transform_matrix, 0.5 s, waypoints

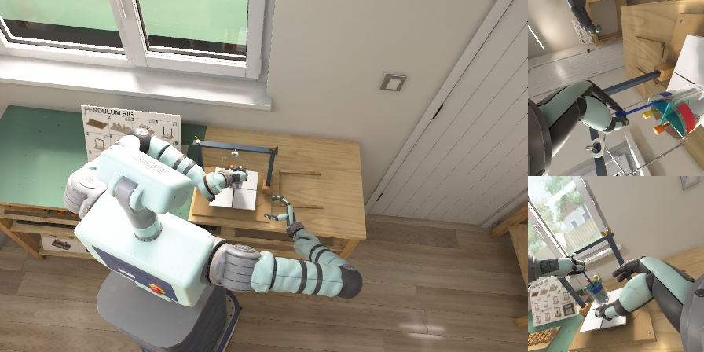R 380 -201 242, -1 97 -26, 99 4 10, 60, tips 13 3 105, 20 76 105, 5 75 105. L 462 -28 264, 76 34 -56, -41 91 0, 4, tips 12 -27 104, 13 -49 105, 6 -37 60. Base. Camera -264 -364 1486, 51 16 -84, 41 -91 7
right matrix: -0.105 0.994 -0.009 0.380 0.254 0.035 0.966 -0.201 0.961 0.100 -0.257 0.242; gripper: 0.060; thumb: 0.013 0.003 0.105; index: 0.020 0.076 0.105; middle: 0.005 0.075 0.105
left matrix: -0.508 -0.412 0.756 0.462 -0.230 0.911 0.342 -0.028 -0.830 0.000 -0.558 0.264; gripper: 0.004; thumb: 0.012 -0.027 0.104; index: 0.013 -0.049 0.105; middle: 0.006 -0.037 0.060
base: 0.000 0.000 0.000

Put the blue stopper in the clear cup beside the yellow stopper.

right matrix: -0.105 0.994 -0.009 0.380 0.255 0.035 0.966 -0.201 0.961 0.100 -0.257 0.242; middle: 0.006 0.075 0.105
left matrix: -0.589 -0.347 0.730 0.476 -0.223 0.938 0.266 -0.019 -0.777 -0.006 -0.630 0.225; gripper: 0.000; thumb: 0.013 -0.030 0.104; index: 0.013 -0.047 0.104; middle: 0.006 -0.037 0.059
